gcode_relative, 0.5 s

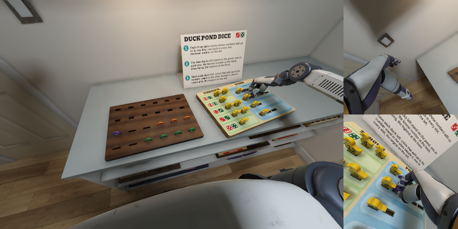R 491 -593 846, 1 0 -100, 99 14 1, 1, tips 15 37 124, 24 54 125, 7 53 125, -10 43 56, -22 42 51. L 607 380 1218, 0 0 -100, -100 0 0, 96, tips 15 12 123, 21 -106 124, 4 -106 125, -13 -107 122, -28 -104 102. Base. Head -15 51. Camera 123 -19 1286, 61 -16 -78, -25 -97 0

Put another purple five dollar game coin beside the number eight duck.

T1 G91 G1 X0.0 Y0.1 Z-4.6 A0.0 B0.0 C0.0 S0.6
T1 M100 (thumb) -1.0 -4.4 1.1
T1 M100 (index) 0.0 2.2 0.0
T1 M100 (middle) 0.0 2.5 2.1
